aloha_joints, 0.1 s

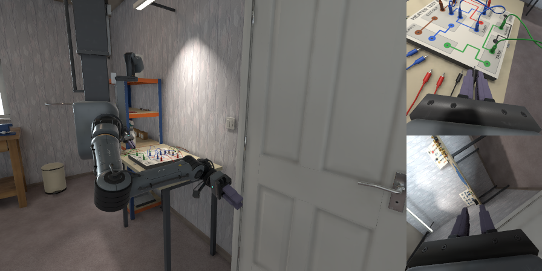R joints -4 71 -3 116 -23 -99 45, 451 -618 991, 28 -91 -29, 26 37 -89, 25. L joints 40 111 -96 75 -15 73 -150, 189 684 880, 40 -60 -69, -83 -55 0, 11. Torso joints 353. Base. Camera 92 -1163 1355, 37 90 -20, 92 -38 2
[0.692, 1.940, -1.673, 1.306, -0.269, 1.267, -2.617, 0.12, -0.071, 1.236, -0.059, 2.027, -0.401, -1.735, 0.788, 0.27, 0.353, 0.000, 0.000, 0.000]

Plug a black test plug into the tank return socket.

[0.579, 2.082, -1.485, 1.499, -0.411, 1.081, -2.627, 0.00, -0.072, 1.237, -0.061, 2.026, -0.401, -1.733, 0.791, 0.27, 0.354, 0.000, 0.000, 0.000]
